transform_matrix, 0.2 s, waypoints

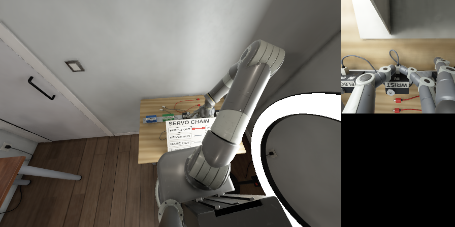R 461 -221 42, 2 -5 -100, 16 99 -4, 7, tips 0 -18 176, 30 99 175, 0 13 178, -30 94 176. Base. Camera 7 144 940, 52 -10 -85, -19 -98 0
matrix: -0.986 0.164 0.019 0.461 0.163 0.986 -0.046 -0.221 -0.026 -0.042 -0.999 0.042; gripper: 0.007; thumb: 0.000 -0.018 0.176; index: 0.030 0.099 0.175; middle: 0.000 0.013 0.178; ring: -0.030 0.094 0.176
base: 0.000 0.000 0.000

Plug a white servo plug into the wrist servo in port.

matrix: -0.986 0.164 0.035 0.466 0.165 0.985 0.040 -0.223 -0.028 0.045 -0.999 0.042; gripper: 0.000; thumb: 0.000 0.002 0.167; middle: 0.000 -0.016 0.163
